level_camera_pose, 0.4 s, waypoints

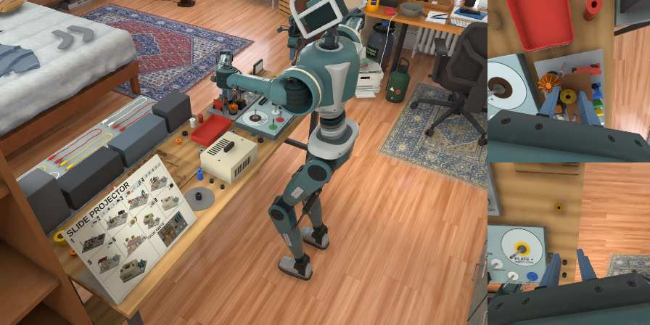R 258 1049 2049, 0 100 0, 28 0 96, 31. L -92 1103 1738, 1 100 0, -58 1 82, 35. Base. Camera 1201, -1 67 75, 100 1 0
R564762762500600500528500596031 L477776684501600500442501582035 B500500500

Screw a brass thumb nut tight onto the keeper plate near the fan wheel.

L477776684501600500401501510035
